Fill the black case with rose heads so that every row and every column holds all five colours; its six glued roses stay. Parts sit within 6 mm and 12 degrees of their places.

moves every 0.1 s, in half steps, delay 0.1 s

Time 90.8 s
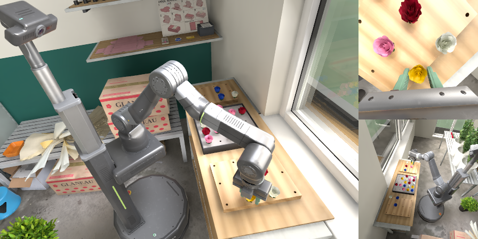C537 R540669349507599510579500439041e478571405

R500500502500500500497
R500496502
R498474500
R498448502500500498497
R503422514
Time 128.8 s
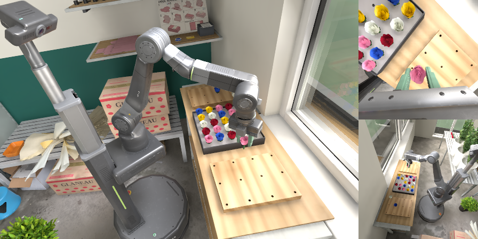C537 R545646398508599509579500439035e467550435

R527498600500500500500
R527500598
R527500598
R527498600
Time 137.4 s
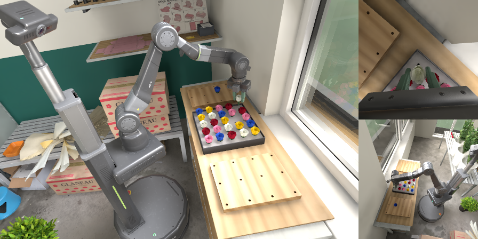C537 R560656486508599509579500439035e474555472

hold
R498518500
R498538498
R498542498
R498534500
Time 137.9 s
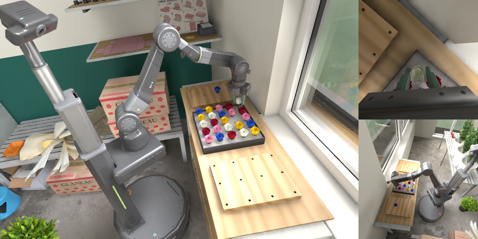C537 R560662486507599509579500439035e475557472

R496526500
R496518500500500500517
R498508500
hold
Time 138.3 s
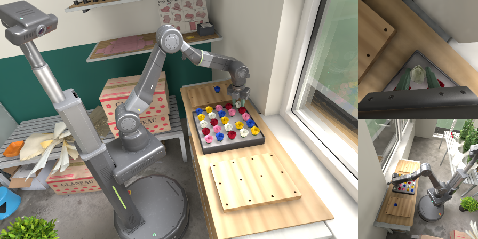C537 R560667486507599509579500439037e478559473

hold
hold
hold
R498492500
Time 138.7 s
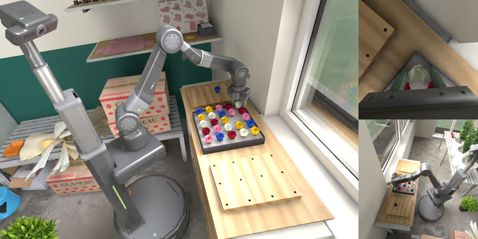C537 R560667486507599509579500439052e478559473

R498464500
R494436505
R484430526
R475440553
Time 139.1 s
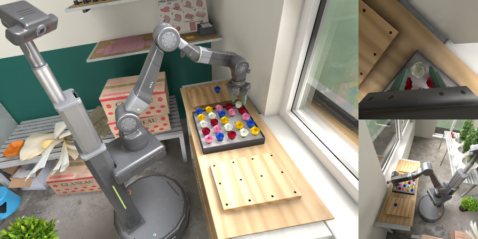C537 R560658487508599509579500439052e475556473

R465462578
R459482594
R455494599
R455498599
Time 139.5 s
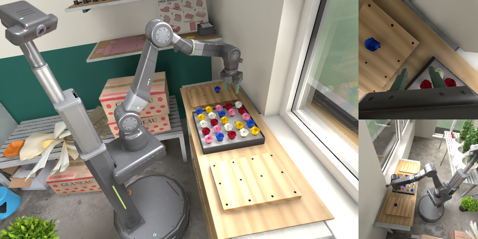C537 R552651505508599509579500439052e468553478

R455498599
R457500596
R458508592
R462516586
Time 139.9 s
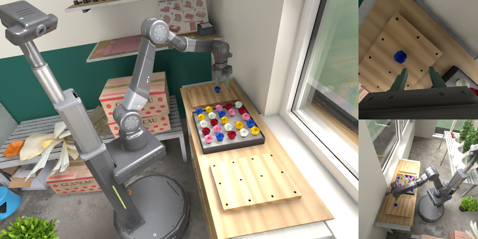C537 R543651526507599509579500439052e463553487

R474524561
R483528534
R491520513
hold
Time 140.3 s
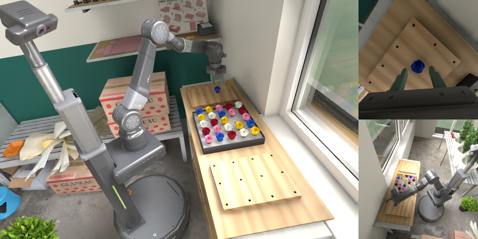C537 R538657538507599509579500439052e461555494

hold
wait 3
R500498498
hold
R500498498
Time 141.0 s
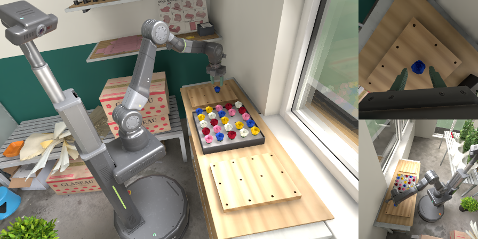C537 R538657538507599509579500439052e462555494

hold
hold
R498524498500500500497
R498548498500500500496
R500550498
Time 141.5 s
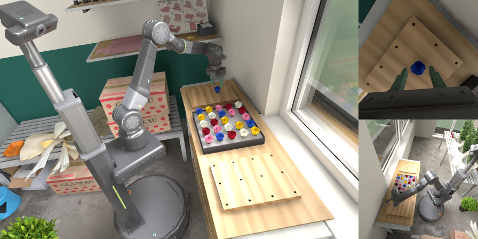C537 R538663538507599509579500439052e463557495

R498538498
R498526498500500498497
R498518498
R498508498500500500497
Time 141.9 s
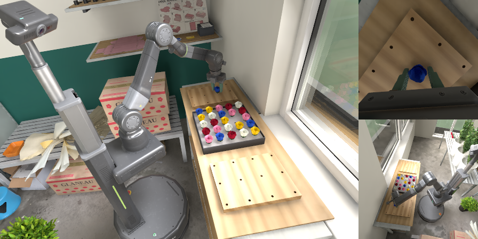C537 R538669538508599509579499439045e465559497

hold
R500500500500500500497
hold
hold
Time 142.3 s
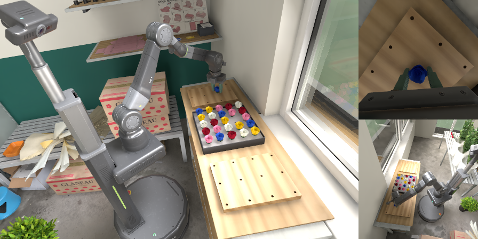C537 R538670538508599509579500439041e466559497

R498500498500500500497
R498496498
R498476498
R500448498500500500497
R501424488
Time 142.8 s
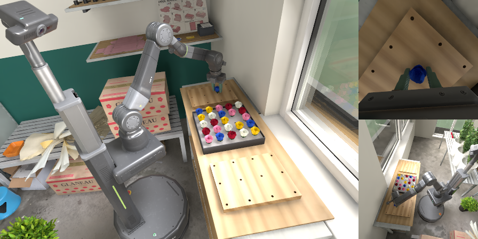C537 R538668538507599509579500439038e465559497

R501414472
R505424443
R510442419500500500497
R513464404500500500496
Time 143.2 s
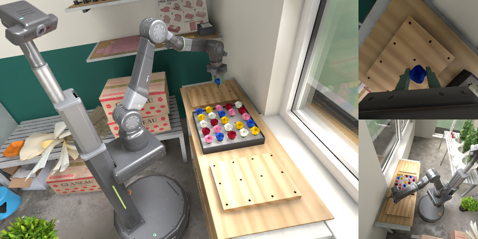C537 R539651532508599509579499439037e460552489

R515480398500500500508
R514490394
R512496394500500500508
R512498396
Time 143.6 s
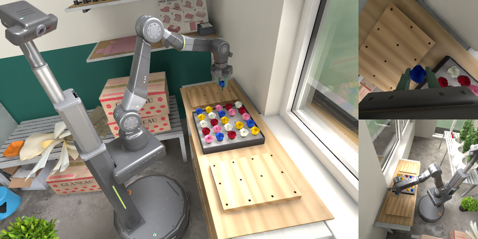C537 R542646509507599510579500439034e458548478

R514500394
R514498394
R512498396
R512500396
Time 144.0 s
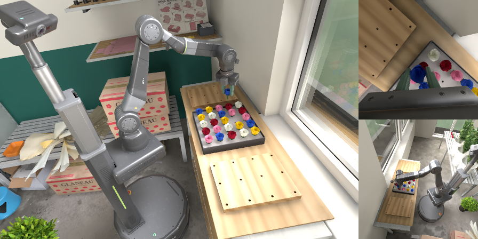C537 R546646486507599510579500439035e459546469

R512504396
R511518405
R510532419
R505542447
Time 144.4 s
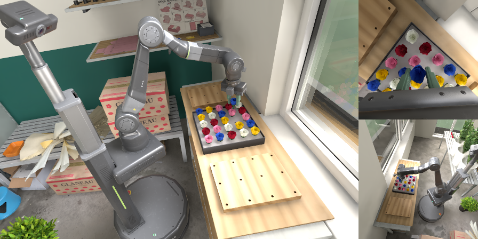C537 R549648464507599510579500439034e462547461

R502540476
R499522494
R496506500
hold
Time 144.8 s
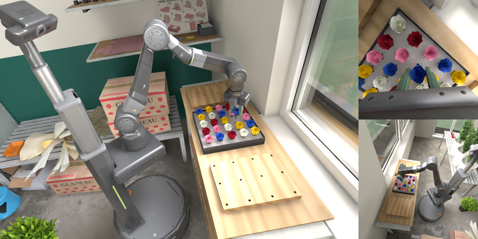C537 R550656456507599510579500439034e467549459

hold
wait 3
R496498502
hold
hold
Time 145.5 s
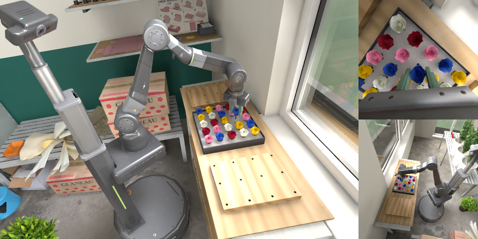C537 R550656456508599510579500439034e467549459

hold
R496520500
R496540500
R498542500
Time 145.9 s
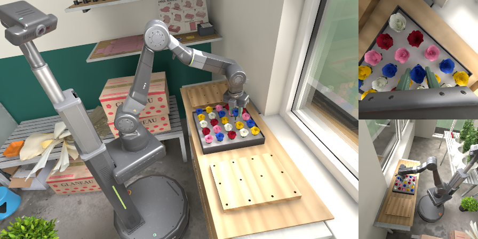C537 R550659457507599510579500439034e468549459

R498534500
R496526500
R496518500500500500518
R498508500
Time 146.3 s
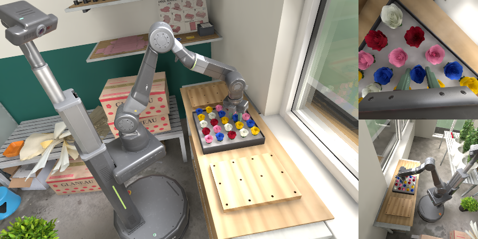C537 R550666457507599510579500439034e471552459

hold
hold
hold
hold
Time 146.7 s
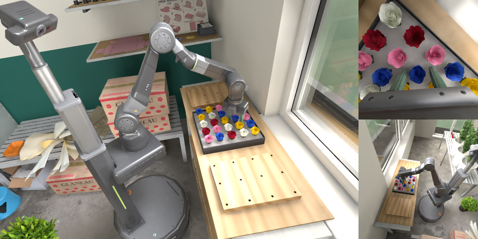C537 R550667457507599510579500439052e472552459

hold
hold
R498494500
R498472500
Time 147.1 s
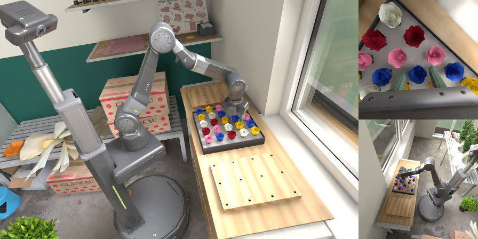C537 R550667457507599510579500439052e472552459

R494448501
R484422499
R472408497
R445416493
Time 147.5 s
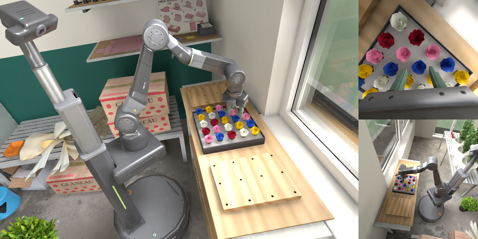C537 R548654456507599510579500439052e466549459

R423430491
R411440490
R413450490
R429462493
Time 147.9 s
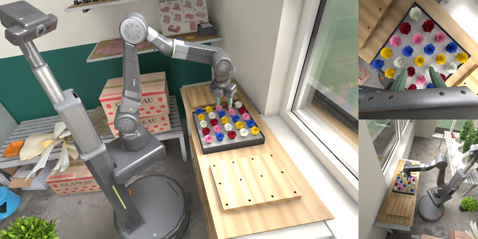C537 R532639454508599510579500439052e447540457

R451474495
R474486496
hold
hold
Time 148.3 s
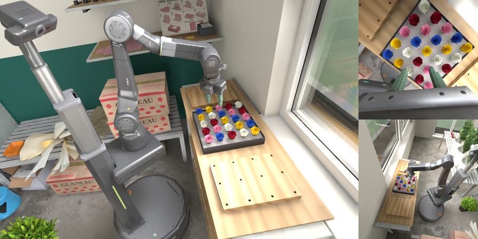C537 R523634453508599510579500439052e435536455

hold
hold
hold
hold
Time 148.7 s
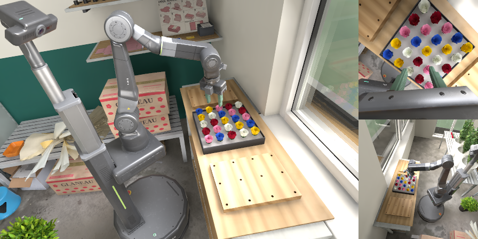C537 R523635453507599510579500439052e435536455

hold
hold
hold
hold
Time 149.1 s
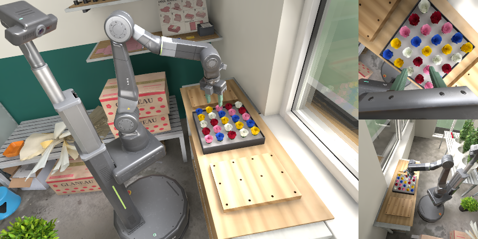C537 R523635453507599510579500439052e435536455

hold
hold
hold
hold
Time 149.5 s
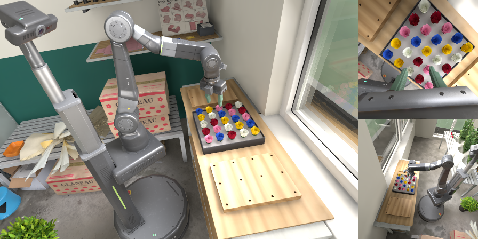C537 R523635453507599510579500439052e435536455

done
